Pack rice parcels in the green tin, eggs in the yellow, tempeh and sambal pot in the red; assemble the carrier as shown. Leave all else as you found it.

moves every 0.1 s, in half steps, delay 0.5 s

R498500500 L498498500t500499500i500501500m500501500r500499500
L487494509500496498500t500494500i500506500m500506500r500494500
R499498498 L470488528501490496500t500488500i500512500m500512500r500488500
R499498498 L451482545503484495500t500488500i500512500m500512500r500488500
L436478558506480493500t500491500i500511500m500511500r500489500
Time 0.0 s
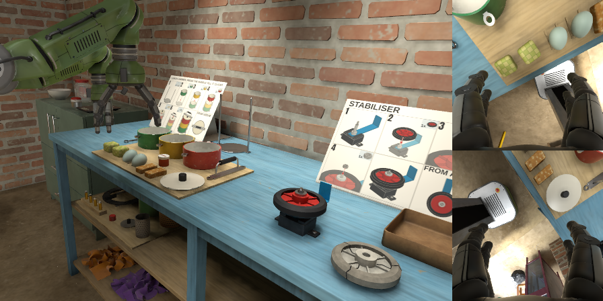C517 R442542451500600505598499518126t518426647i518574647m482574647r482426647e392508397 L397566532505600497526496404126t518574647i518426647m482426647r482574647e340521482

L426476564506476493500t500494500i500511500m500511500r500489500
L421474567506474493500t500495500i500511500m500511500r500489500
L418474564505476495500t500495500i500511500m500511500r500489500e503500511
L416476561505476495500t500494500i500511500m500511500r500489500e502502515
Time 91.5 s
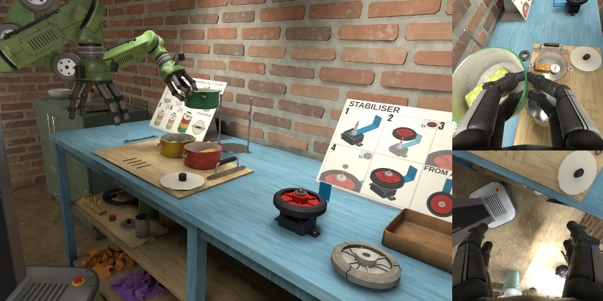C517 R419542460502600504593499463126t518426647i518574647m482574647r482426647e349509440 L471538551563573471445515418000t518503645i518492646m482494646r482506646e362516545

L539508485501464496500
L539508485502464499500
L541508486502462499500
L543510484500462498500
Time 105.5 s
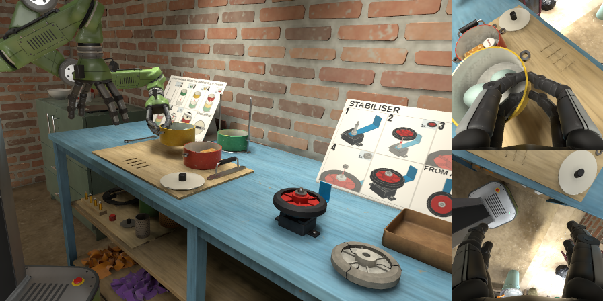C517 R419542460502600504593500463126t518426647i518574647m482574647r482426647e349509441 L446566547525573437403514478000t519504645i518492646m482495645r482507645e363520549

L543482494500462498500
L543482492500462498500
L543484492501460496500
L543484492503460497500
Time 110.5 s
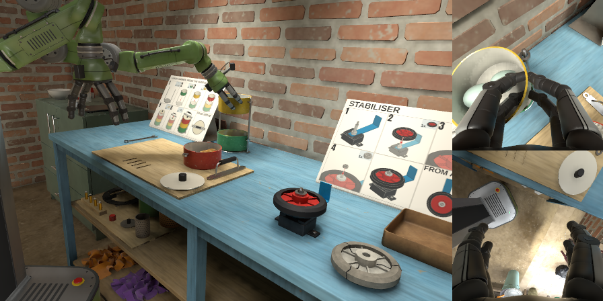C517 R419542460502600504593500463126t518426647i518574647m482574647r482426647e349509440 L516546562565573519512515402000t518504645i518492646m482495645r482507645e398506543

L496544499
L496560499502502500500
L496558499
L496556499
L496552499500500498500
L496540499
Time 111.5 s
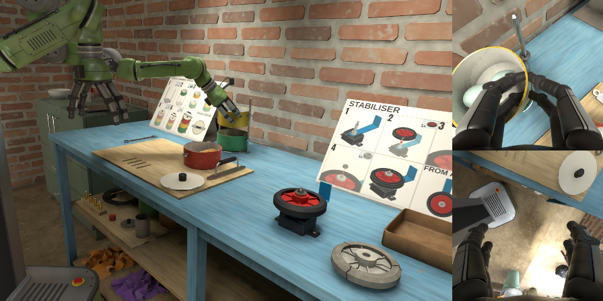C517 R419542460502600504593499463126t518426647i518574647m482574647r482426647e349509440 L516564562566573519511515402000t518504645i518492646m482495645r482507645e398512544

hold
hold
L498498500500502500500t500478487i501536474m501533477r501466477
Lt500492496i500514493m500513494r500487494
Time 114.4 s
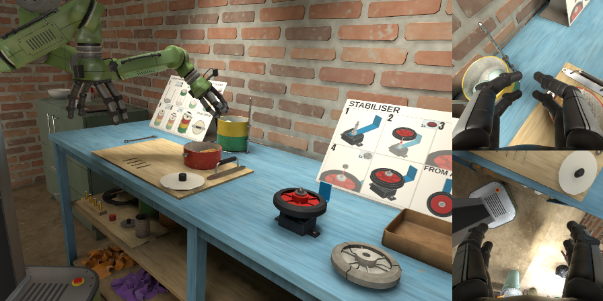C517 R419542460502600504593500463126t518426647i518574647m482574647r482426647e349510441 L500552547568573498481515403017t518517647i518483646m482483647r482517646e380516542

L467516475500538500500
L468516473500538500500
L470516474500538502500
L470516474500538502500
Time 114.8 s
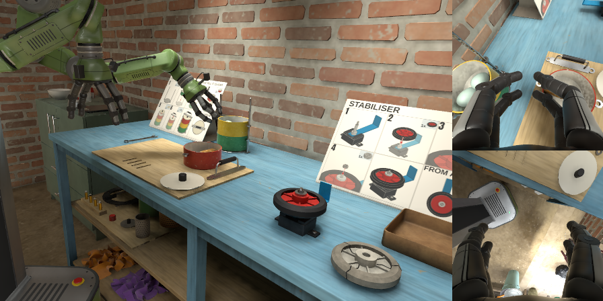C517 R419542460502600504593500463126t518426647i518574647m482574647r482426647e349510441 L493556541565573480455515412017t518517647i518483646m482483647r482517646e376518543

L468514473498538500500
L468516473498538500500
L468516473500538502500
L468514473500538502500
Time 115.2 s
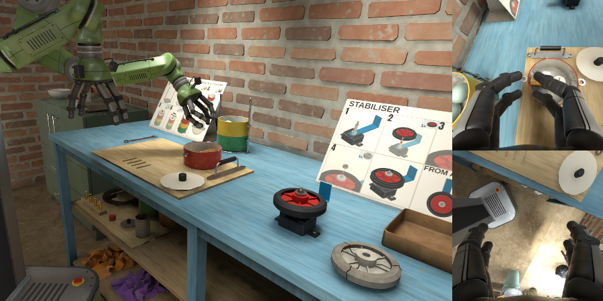C517 R419542460502600504593500463126t518426647i518574647m482574647r482426647e349510441 L486559535557573462433515428017t518517647i518483646m482483647r482517646e375519544

L468514471500536500500
L468516471500536500500
L471514474500534500500
L475512477500530502500
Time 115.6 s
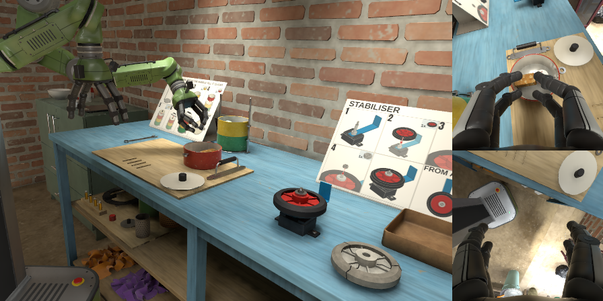C517 R419542460502600504593499463126t518426647i518574647m482574647r482426647e349510441 L479563529545573448415515449017t518517647i518483646m482483647r482517646e376519545

L485506486500520502500
hold
hold
hold
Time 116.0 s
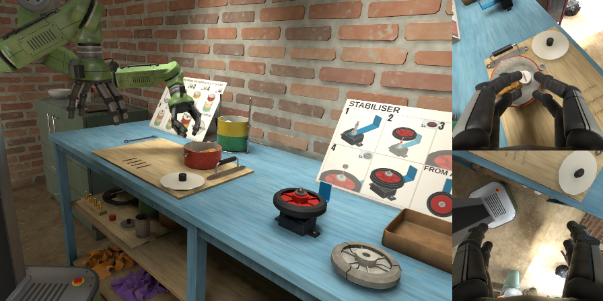C517 R419542460502600504593499463126t518426647i518574647m482574647r482426647e349510441 L472567522527573437404515476017t518517647i518483646m482483647r482517646e379519546

L496522499
L495544497500502498500
L497554497
L499552498
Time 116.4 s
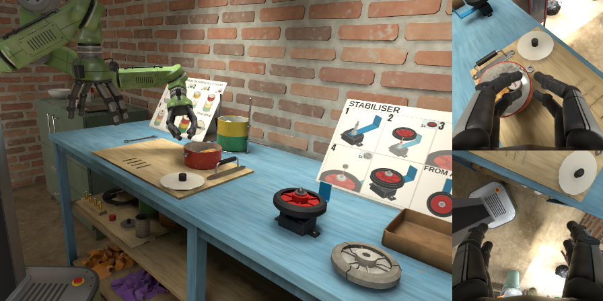C517 R419542460502600504593500463126t518426647i518574647m482574647r482426647e349510441 L470568520521573435402515485017t518517647i518483646m482483647r482517646e381518546

L500546500
L498536500
L498518500
hold
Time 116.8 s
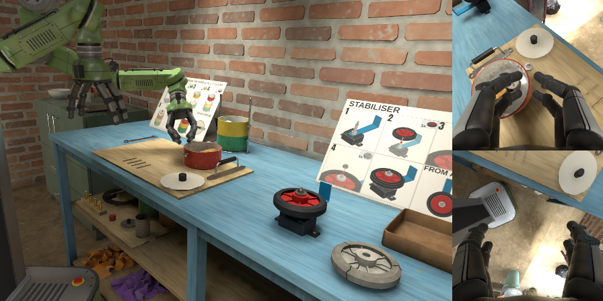C517 R419542460502600504593499463126t518426647i518574647m482574647r482426647e349510441 L469574520521573435402515486017t518517647i518483646m482483647r482517646e381521546

hold
hold
Lt500495500i500504500m500506500r500496500
hold
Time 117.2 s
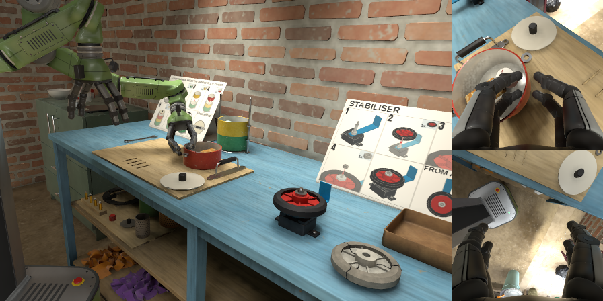C517 R419542460502600504593499463126t518426647i518574647m482574647r482426647e349510441 L470583520521573435402515486017t518517647i518483646m482483647r482517646e382522546

Lt500495500i500504500m500506500r500496500
Lt500495500i500505500m500506499r500495500
Lt500495500m500506499
Lt500495500i500505500m500506500r500495500
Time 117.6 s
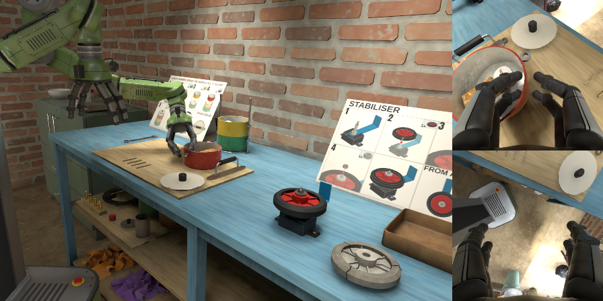C517 R419542460502600504593499463126t518426647i518574647m482574647r482426647e349510441 L470583520521573435402515485016t518516647i518484646m482483647r482516646e382523546

Lt500495500i500505500m500505500r500495500
Li500499500m500500499r500495500
Lt500494497i500510496m500510495r500491496
Lt500482489i500528484m500529483r500473484
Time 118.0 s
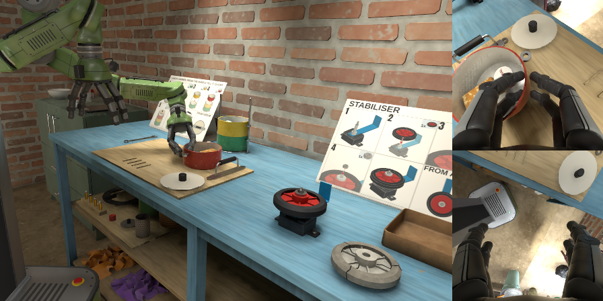C517 R419542460502600504593500463126t518426647i518574647m482574647r482426647e349510441 L470583520521573435402515486003t518508647i518489647m482491647r482510646e382523546

L498490500t500472480i500543468m500543468r500461469
L500472500t500476484i500537474m500538474r500465475
L502448500498500500500t500478486i500536476m500535476r500466477
L500430500t500475483i500540471m500538472r500463472
L501420502500494500500t500473481i500543467m500542467r500459468
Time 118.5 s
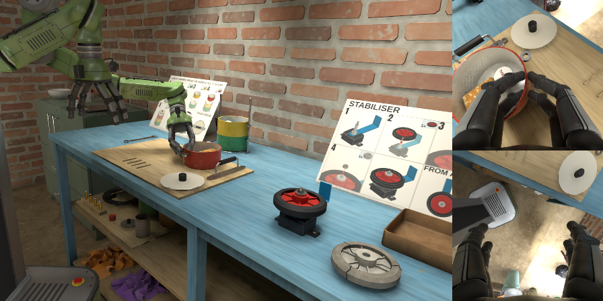C517 R419542460502600504593500463126t518426647i518574647m482574647r482426647e349510441 L469583519521573435402515486000t518504646i518491646m482493646r482507646e382523546

L506418508500484500500t500471479i500544464m500543464r500458465
L512428511499474498500
L515448514499466498500m500543465
L517462515500462500500
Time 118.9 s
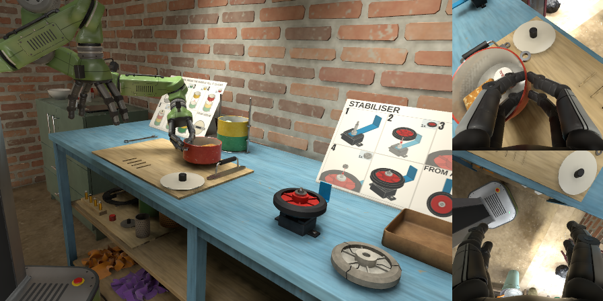C517 R419542460502600504593500463126t518426647i518574647m482574647r482426647e349510441 L470573520521573435402514485000t519504645i518492646m482494646r482507646e381520546

L517470515500462500500
L517474515500462498500
L515474514500462498500
L515474514500462498500
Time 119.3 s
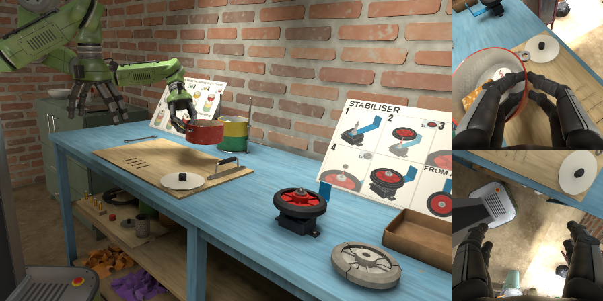C517 R419542460502600504593500463126t518426647i518574647m482574647r482426647e349510441 L473560522532573439406514468000t519503645i518492646m482494646r482507646e377518545

L517476515500462498500
L517478513500462498500
L517480513502462499500
L517482515502462499500
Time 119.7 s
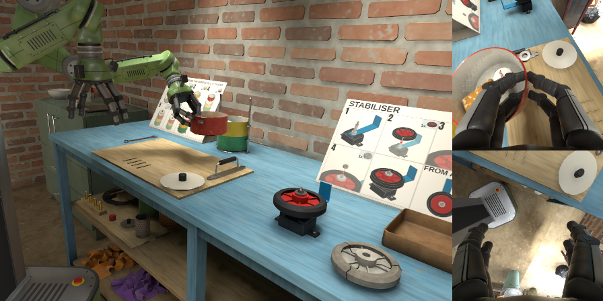C517 R419542460502600504593500463126t518426647i518574647m482574647r482426647e349510441 L477555526547573450419514443000t519503645i518492646m482494646r482507646e372518543

L517484515502462499500
L517484513500460498500
L515488512500460498500
L517490513502462499500
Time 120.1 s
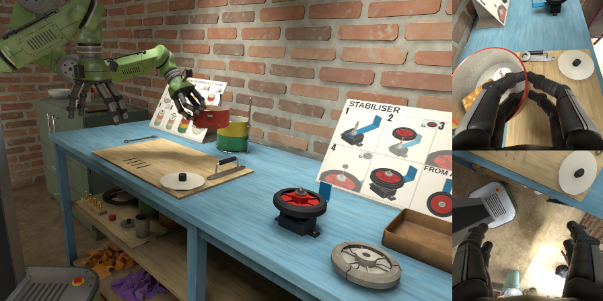C517 R419542460502600504593500463126t518426647i518574647m482574647r482426647e349510441 L482551529559573466438514423000t519503645i518492646m482494646r482507646e369517542

L517490513502462499500t499472480
L517492513502462499500
L517494515502462499500
L519492515502462500500
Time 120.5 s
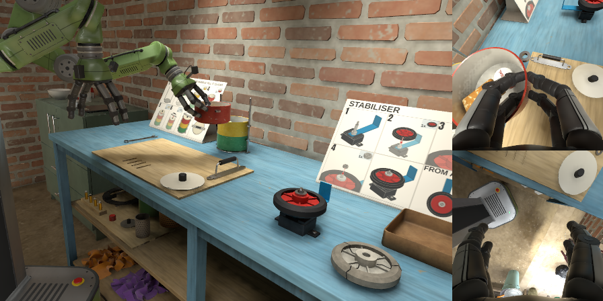C517 R419542460502600504593500463126t518426647i518574647m482574647r482426647e349510441 L487548533567573486466514407000t519503645i518492646m482494646r482507646e369517540

L523492516502462500500
L529490526502466500500
L534488536502472499500
L537486540502482499500
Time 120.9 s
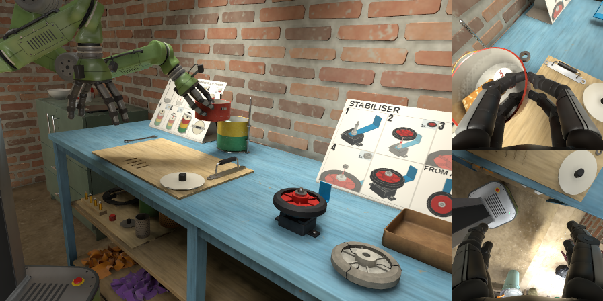C517 R419542460502600504593499463126t518426647i518574647m482574647r482426647e349510441 L491547536568573503490514402000t518503645i518492646m482494646r482507646e372515538

L532490537502492500500
L522490528
hold
hold
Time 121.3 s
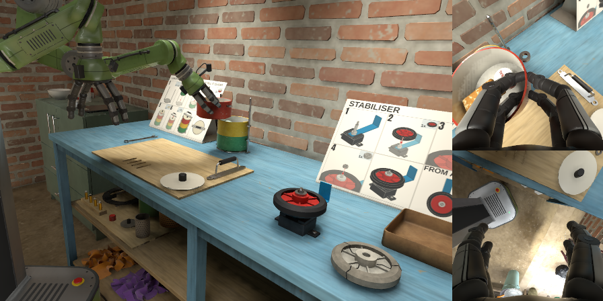C517 R419542460502600504593499463126t518426647i518574647m482574647r482426647e349510441 L497546542565573520514514402000t518503645i518492646m482494646r482507646e380512536

hold
L498496500502500499500
L498498500
hold
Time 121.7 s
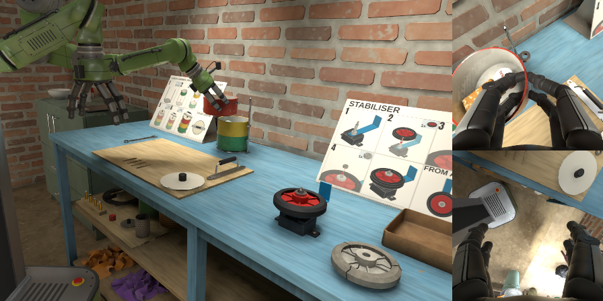C517 R419542460502600504593500463126t518426647i518574647m482574647r482426647e349510441 L503545548564574523518514403000t518503645i518492646m482494646r482507646e386510537

L505490505502502500500
L516478519502506500500i500545463r500457464
L526470529502508500500
L530470535502508500500
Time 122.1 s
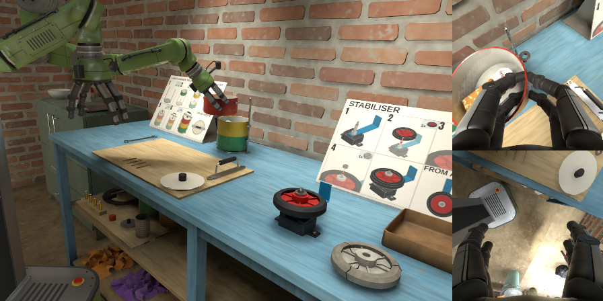C517 R419542460502600504593500463126t518426647i518574647m482574647r482426647e349510441 L503544548564573523518515403000t518503645i518492646m482494646r482507646e386511537

L532476537500506500500
L532488537500504500500
L528498534
L522504526
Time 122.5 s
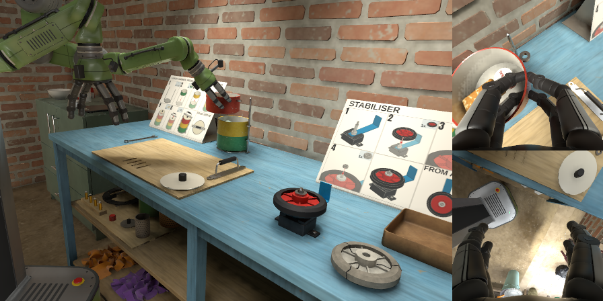C517 R419542460502600504593499463126t518426647i518574647m482574647r482426647e349510441 L507541552565573521514515402000t518503645i518492646m482494646r482507646e389508539

L513508516
L502516507
L496522501
L494524499t500473481i500544464
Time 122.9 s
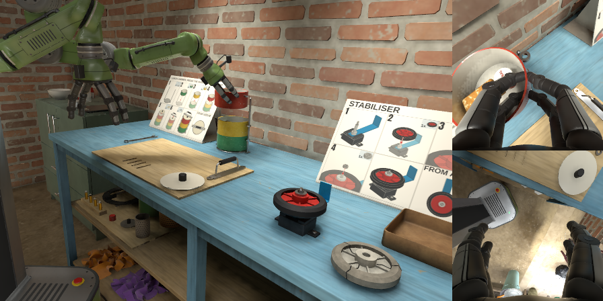C517 R419542460502600504593499463126t518426647i518574647m482574647r482426647e349510441 L514539559565574519511515402000t518503645i518492646m482494646r482507646e396505542

L497514497
hold
hold
hold
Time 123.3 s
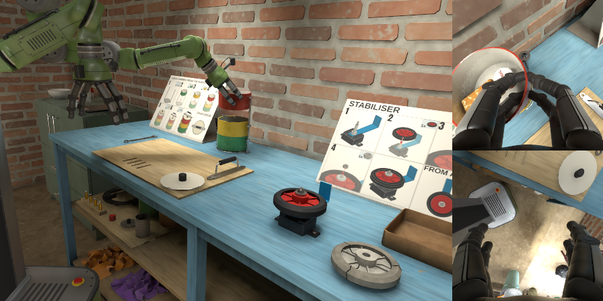C517 R419542460502600504593499463126t518426647i518574647m482574647r482426647e349510441 L516543562565573519511515402000t518503645i518492646m482494646r482507646e398505543

hold
L496514499i500545463
L494532499
L494534499
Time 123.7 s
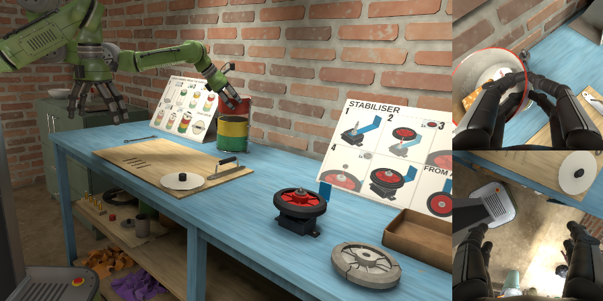C517 R419542460502600504593500463126t518426647i518574647m482574647r482426647e349510441 L516545562565573519511515402000t519503645i518492646m482494646r482507646e398506543

L494524499502502500500
L496516499
L496512499
L496506499
hold
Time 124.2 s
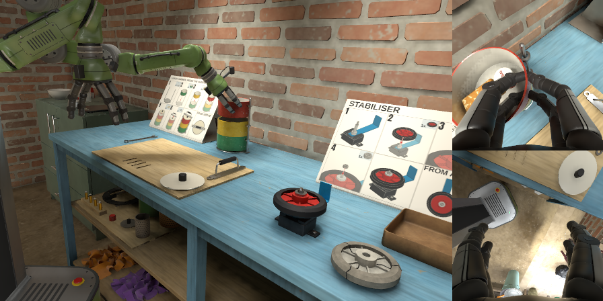C517 R419542460502600504593500463126t518426647i518574647m482574647r482426647e349510441 L515551561565574519511515402000t519504645i518492646m482494646r482507646e397508543

hold
hold
L496498499500500500500t500485492i500526485m500525486r500475485
Lt500501500i500501500m500501500r500499500
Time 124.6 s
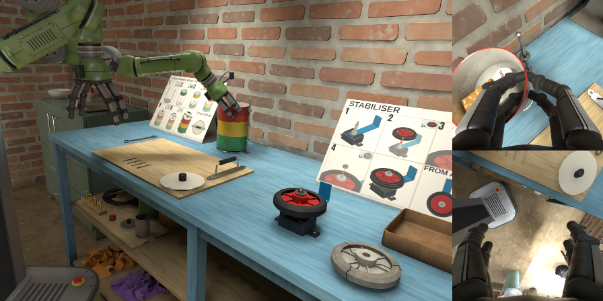C517 R419542460502600504593500463126t518426647i518574647m482574647r482426647e349510441 L515554562565574518510515402000t519504645i518492646m482494646r482507646e397509543

Li500499500m500499500r500501500
Lt500501500i500499500m500499500r500501500
L499498498500500500500t500501499i500499499m500499499r500501499
L498498500t500502499i500498499m500498499r500502499
Lt500510500i500492499m500492499r500508500
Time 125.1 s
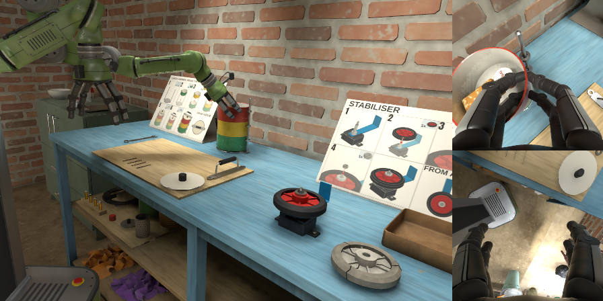C517 R419542460502600504593499463126t518426647i518574647m482574647r482426647e349510441 L515554562565574518510515402000t519505646i518491646m482493647r482508646e397509543

Li500492500m500491500
Li500495501m500493501
Lt500503501i500499501
L498484500
L498460500
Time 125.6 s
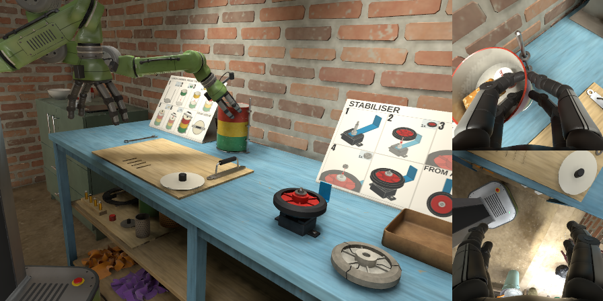C517 R419542460502600504593500463126t518426647i518574647m482574647r482426647e349510441 L515554561565574518510515402003t519507645i518488646m482491646r482510646e397509543

L495438497i500501500
L490428491
L476432473
L455442449498502500500
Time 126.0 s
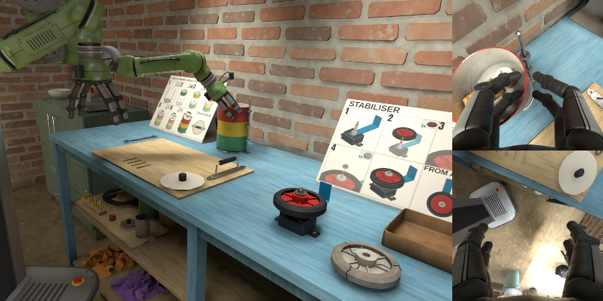C517 R419542460502600504593500463126t518426647i518574647m482574647r482426647e349510441 L515553561565574518510515402018t519517646i518482647m482483647r482517646e397508543

L444468428498510500500e452518477
L444502411497522497500
L449532407495528497500
L451544407493532496500
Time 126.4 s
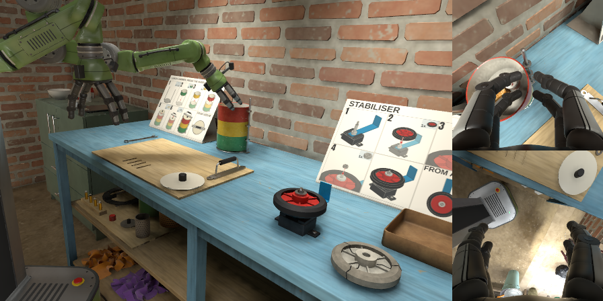C517 R419542460502600504593500463126t518426647i518574647m482574647r482426647e349510441 L513540559565573518510515402018t519517647i518483647m482483647r482517646e396505542

L453548408493532496500
L453548408493532496500
L451548407493534496500
L451546407493534496500
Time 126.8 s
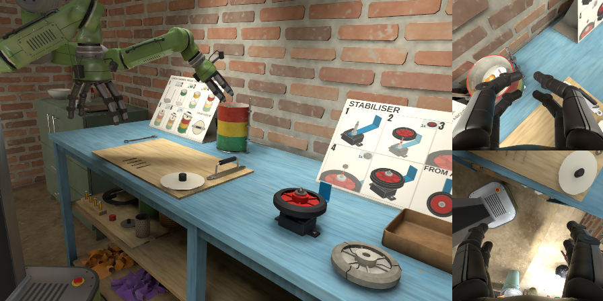C517 R419542460502600504593500463126t518426647i518574647m482574647r482426647e349510441 L503537544568573510500513401018t519517647i518483647m482483647r482517646e384510538

L453546408492534498500
L455546408492534498500
L453548408492534498500
L453548408490534498500
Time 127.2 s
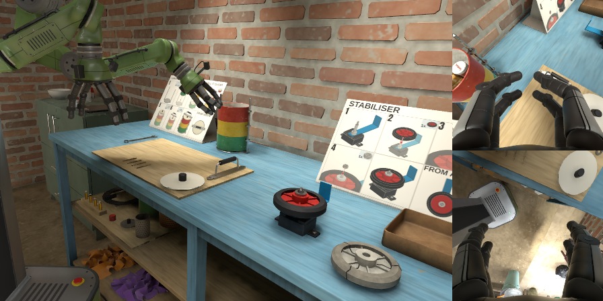C517 R419542460502600504593500463126t518426647i518574647m482574647r482426647e349510441 L492548521570570488475508404017t519517647i518483647m482483647r482517646e372517536

L455546410490532498500
L456544412492532498500
L461538426494528499500
L471528445494520499500
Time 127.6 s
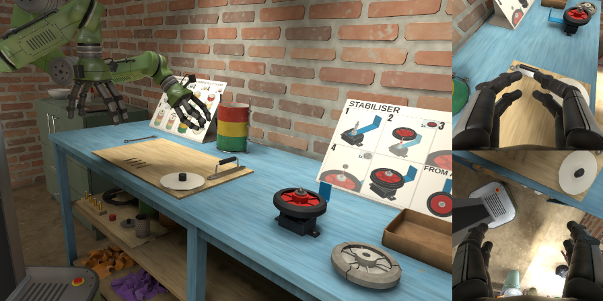C517 R419542460502600504593500463126t518426647i518574647m482574647r482426647e349510441 L482558501566568468453505412017t519517647i518483647m482483647r482517646e365521535

L482516465496514499500
hold
L497500497
hold
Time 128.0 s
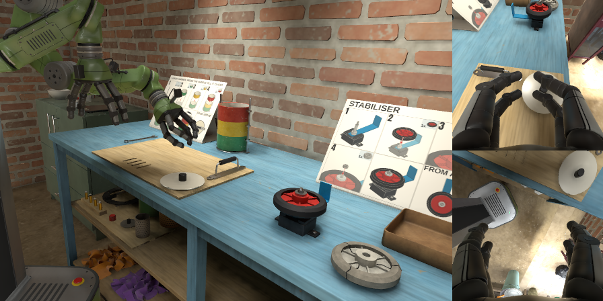C517 R419542460502600504593500463126t518426647i518574647m482574647r482426647e349510441 L474566484559566453436501423017t519517647i518483647m482483647r482517646e363524534

hold
hold
Lt500503500i500497500m500498500r500503500
Lt500509500i500491500m500492500r500508500
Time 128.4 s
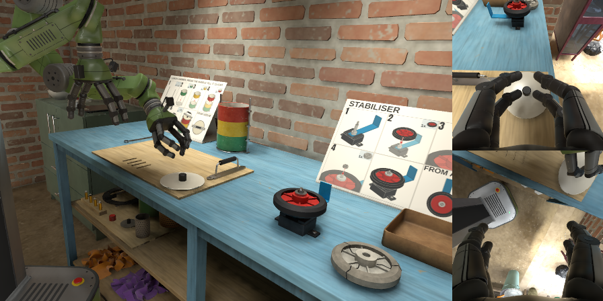C517 R419542460502600504593500463126t518426647i518574647m482574647r482426647e349510441 L471569478555564447430501428017t519517647i518483647m482483647r482517646e363525534

Lm500492500r500509500
hold
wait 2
L498504500
L506522493
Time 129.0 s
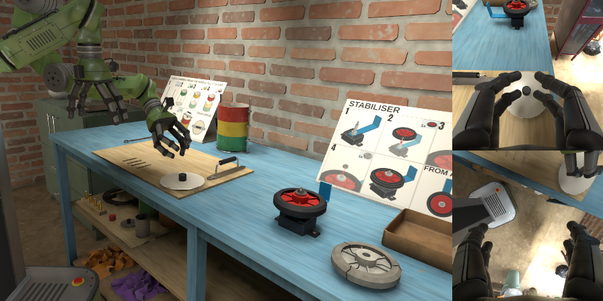C517 R419542460502600504593500463126t518426647i518574647m482574647r482426647e349510441 L471569478555564447430500428031t519524647i518477647m482477647r482523646e363525534

L513544489
L518554486498500500500
L516552487
L511544490
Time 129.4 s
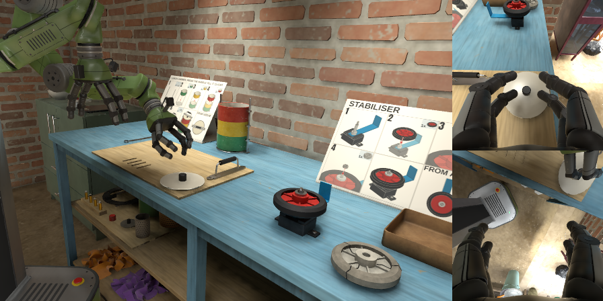C517 R419542460502600504593500463126t518426647i518574647m482574647r482426647e349510441 L471569478555564447430500428035t519526647i518474647m482475647r482526646e363525534

L506532493
L500516498
L498504500
hold
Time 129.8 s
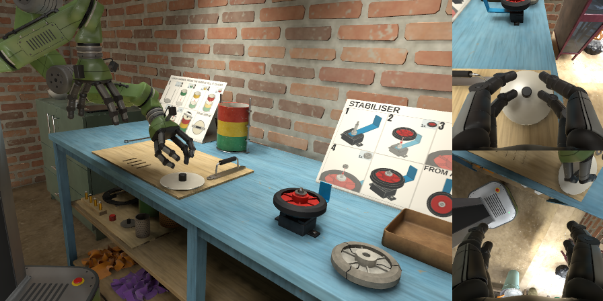C517 R419542460502600504593499463126t518426647i518574647m482574647r482426647e349510441 L474579476555564446430500429035t519526647i518474647m482475647r482526646e368527532

hold
Lm500511500r500490501
hold
Lm500512500r500490501
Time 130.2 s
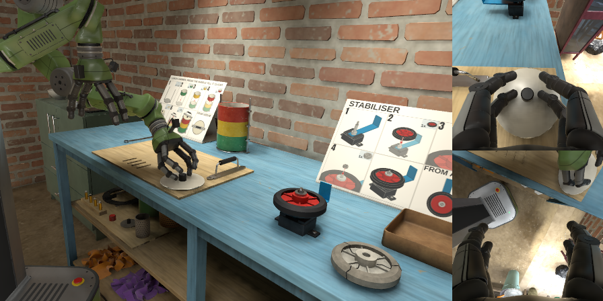C517 R419542460502600504593499463126t518426647i518574647m482574647r482426647e349510441 L475585474555564446430500429035t519526647i518474647m482475647r482526646e369528531

Lm500510499r500491499
Lm500513498r500487498
Lm500514497r500486497
hold
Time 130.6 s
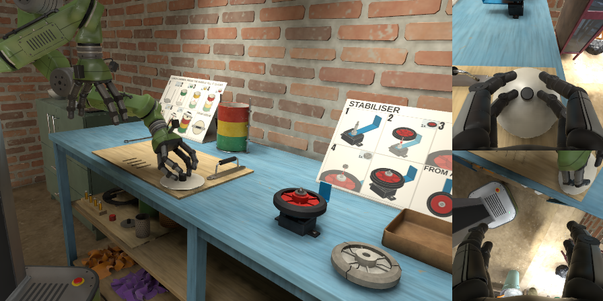C517 R419542460502600504593500463126t518426647i518574647m482574647r482426647e349510441 L475585474555564446430500428035t519526647i518474647m482482647r482520648e369528531

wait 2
L500482500
L500460500501500502500
L501436502
L500424508500498500500
L505424530500494500500
